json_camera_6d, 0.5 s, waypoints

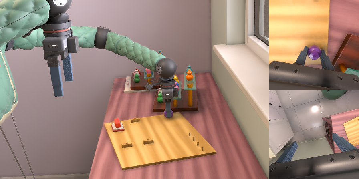R -174 -15 989, 7 95 31, 4 -32 95, 110. L 151 104 1794, 7 95 31, 6 -32 95, 38. Base. Camera 1463, -7 -95 -31
{"right": {"position": [-0.174, -0.015, 0.989], "rotation": [-0.997, 0.053, 0.059, 0.039, -0.318, 0.947], "gripper": 0.110}, "left": {"position": [0.151, 0.104, 1.794], "rotation": [-0.996, 0.046, 0.080, 0.061, -0.319, 0.946], "gripper": 0.038}, "base": [0.000, 0.000, 0.000]}

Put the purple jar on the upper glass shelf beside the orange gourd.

{"right": {"position": [-0.174, -0.015, 0.989], "rotation": [-0.997, 0.053, 0.059, 0.039, -0.318, 0.947], "gripper": 0.110}, "left": {"position": [0.153, -0.002, 1.772], "rotation": [-0.993, 0.097, -0.064, -0.091, -0.304, 0.948], "gripper": 0.034}, "base": [0.000, 0.000, 0.000]}
